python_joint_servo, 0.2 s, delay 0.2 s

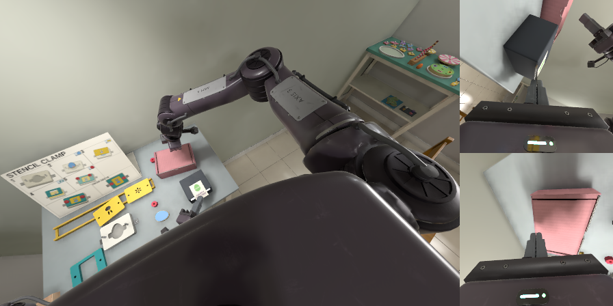R joints 87 10 -116 74 -47 -12 71, 594 14 124, 36 16 -92, -93 14 -34, 0. L joints 29 42 -120 106 60 -6 -40, 307 4 81, 70 -67 -26, 38 3 93, 1. Torso joints 845. Base. Camera 115 -31 727, 44 -24 -86, -47 -88 0
right.servo_j([1.526, 0.177, -2.018, 1.298, -0.812, -0.201, 1.242])
right.gripper.move(0.000)
left.servo_j([0.499, 0.738, -2.092, 1.842, 1.040, -0.104, -0.702])
left.gripper.move(0.001)
torso.move(0.845)
base.move(0.000, 0.000, 0.000)

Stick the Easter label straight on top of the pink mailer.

right.gripper.move(0.005)
left.servo_j([0.511, 0.775, -2.098, 1.932, 1.041, -0.123, -0.754])
left.gripper.move(0.005)
